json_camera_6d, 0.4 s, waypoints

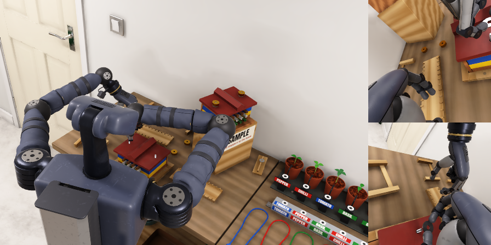R -219 57 1594, -7 79 61, -18 -61 77, 7, tips 18 31 107, 18 62 108, 7 45 64, -10 42 57, -22 41 52. L -247 -18 1742, -7 79 61, -99 -13 5, 40, tips 15 -20 124, 24 -74 125, 6 -75 125, -10 -40 66, -22 -39 59. Base. Camera 1153, 7 -79 -61
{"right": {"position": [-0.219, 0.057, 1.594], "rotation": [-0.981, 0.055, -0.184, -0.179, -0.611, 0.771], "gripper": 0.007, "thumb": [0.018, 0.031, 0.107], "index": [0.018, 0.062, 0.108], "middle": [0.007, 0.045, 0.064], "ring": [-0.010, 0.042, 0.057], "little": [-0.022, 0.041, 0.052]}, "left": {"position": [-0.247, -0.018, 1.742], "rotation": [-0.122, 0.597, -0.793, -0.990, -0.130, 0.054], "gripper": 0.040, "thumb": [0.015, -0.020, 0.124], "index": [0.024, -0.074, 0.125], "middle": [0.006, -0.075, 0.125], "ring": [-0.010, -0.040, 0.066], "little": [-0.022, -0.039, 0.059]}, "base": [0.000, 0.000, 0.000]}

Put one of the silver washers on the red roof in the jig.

{"right": {"position": [-0.218, 0.059, 1.596], "rotation": [-0.983, 0.045, -0.181, -0.171, -0.596, 0.784], "gripper": 0.000, "thumb": [0.018, 0.034, 0.105], "index": [0.019, 0.058, 0.106], "middle": [0.007, 0.045, 0.064], "ring": [-0.010, 0.042, 0.057], "little": [-0.021, 0.041, 0.052]}, "left": {"position": [-0.247, -0.018, 1.742], "rotation": [-0.121, 0.597, -0.793, -0.990, -0.131, 0.053], "gripper": 0.040, "thumb": [0.015, -0.019, 0.124], "index": [0.024, -0.073, 0.125], "middle": [0.007, -0.075, 0.125], "ring": [-0.010, -0.040, 0.066], "little": [-0.021, -0.039, 0.059]}, "base": [0.000, 0.000, 0.000]}
